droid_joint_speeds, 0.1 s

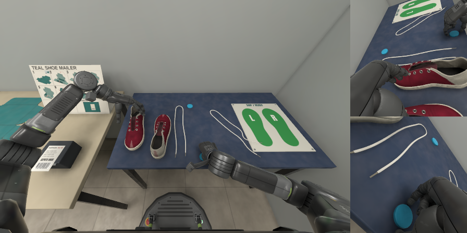R joints 26 43 -62 133 5 -89 57, 339 -147 15, 3 -14 -99, 99 17 0, 31, tips 15 14 124, 15 77 125, 7 43 74, -10 40 66, -21 39 60. L joints 58 49 -44 91 99 -83 -28, 467 213 175, -23 -11 -97, -42 91 0, 96, tips 15 12 123, 21 -106 124, 4 -106 125, -13 -107 122, -28 -104 102. Torso joints 276. Base. Head 0 46. Camera 98 1 603, 66 0 -75, 0 -100 0

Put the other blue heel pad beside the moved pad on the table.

[0.00, 0.00, 0.00, 0.00, 0.00, 0.00, 0.00, 0.74, -0.003, 0.015, 0.000, -0.002, -0.020, 0.000, 0.000, 0.000, 0.000, 0.000, 0.000, 0.000, 0.000, 0.000, 0.000, 0.00, 0.00, 0.00, 0.00, 0.00, 0.00, 0.00, 0.00, 0.000, 0.000, 0.000, 0.000, 0.000, 0.000, 0.000, 0.000, 0.000, 0.000, 0.000, 0.000, 0.000, 0.000, 0.000, 0.000, 0.000, 0.000, 0.00, 0.00, 0.00]
